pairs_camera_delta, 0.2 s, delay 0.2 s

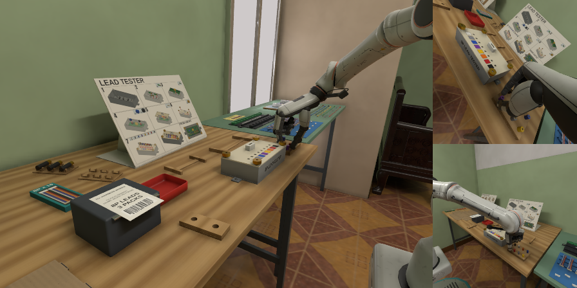R 264 -1 928, -8 95 31, -100 -9 3, 7, tips 22 46 177, 22 86 178, 9 62 106, -14 57 94, -30 55 85. Base. Camera 317, 2 -95 -31

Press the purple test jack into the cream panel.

position x=-1 y=+0 z=+0 grip=-7 thumb thumb_x=+0 thumb_y=+7 thumb_z=+0 index index_x=+1 index_y=-6 index_z=+0 middle middle_x=-1 middle_y=+0 middle_z=-1 ring ring_x=+0 ring_y=+1 ring_z=+0 little little_x=+0 little_y=+0 little_z=+0 | base forward=+0 left=+0 turn_left=+0.0
